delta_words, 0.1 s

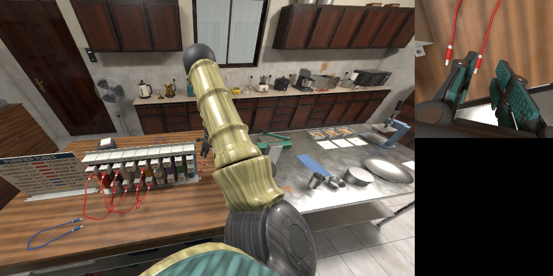R -22 724 782, -19 98 6, 32 0 95, 30. Base. Head -54 36. Camera 844, 0 59 80, 100 0 0

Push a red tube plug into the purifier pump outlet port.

R left 4 down 27 away 2 tipaway 0 B500500500
